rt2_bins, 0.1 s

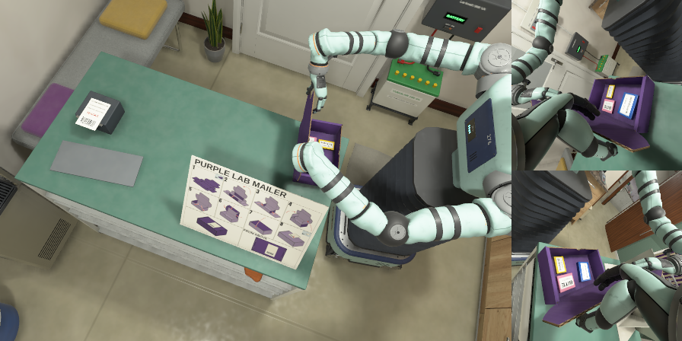R 563 -114 1074, 21 0 -98, -46 88 -10, 54, tips 13 7 104, 18 73 105, 4 74 105. L 563 111 1074, 22 0 -98, 45 89 10, 52, tips 13 -7 105, 17 -71 105, 3 -73 105. Base. Camera 714 607 2101, -1 -39 -92, -98 -17 8

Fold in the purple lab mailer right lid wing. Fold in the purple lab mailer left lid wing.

0 126 128 129 132 127 114 119 128 134 128 128 124 128 128 125 128 127 129 128 125 127 143 109 128 120 129 128 134 128 128 131 128 128 128 128
